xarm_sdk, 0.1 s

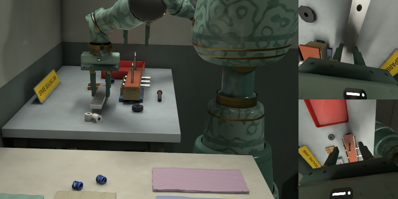R 327 -225 952, 1 0 -100, -100 -2 -1, 62. L 419 40 838, 0 -3 -100, 100 0 0, 31. Base. Camera 249 1390 1202, 2 -96 -27, -100 -2 3
right.set_servo_cartesian([327.4, -225.5, 952.5, -179.4, -0.2, -89.0])
right.set_gripper_position(478)
left.set_servo_cartesian([418.8, 40.3, 838.2, -179.9, 1.6, 89.9])
left.set_gripper_position(243)
base.move(0.0, 0.0, 0.0)

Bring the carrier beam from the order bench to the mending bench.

right.set_servo_cartesian([327.2, -225.1, 952.6, -179.4, -0.2, -89.0])
left.set_servo_cartesian([418.2, 29.0, 820.7, -179.9, 1.1, 89.9])
left.set_gripper_position(0)
